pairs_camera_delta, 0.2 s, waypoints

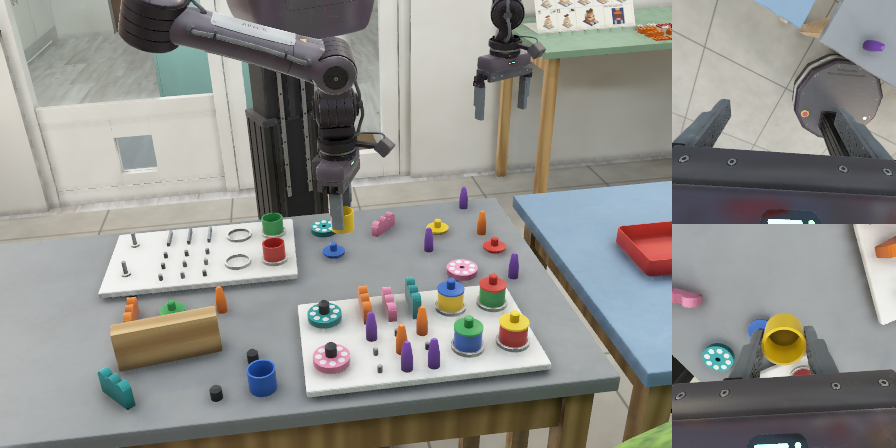R 11 -13 1246, 6 88 47, -29 46 -84, 40. L 364 -254 1514, 5 88 47, -88 27 -40, 110. Base. Camera 686, -5 -88 -47

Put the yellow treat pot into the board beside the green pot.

R: position x=-46 y=-10 z=+21 rotation rx=+0.4 ry=-0.1 rz=+0.2 grip=-39 | L: position x=+0 y=+0 z=+0 rotation rx=+0.1 ry=+0.0 rz=-0.1 | base forward=+0 left=+0 turn_left=+0.0
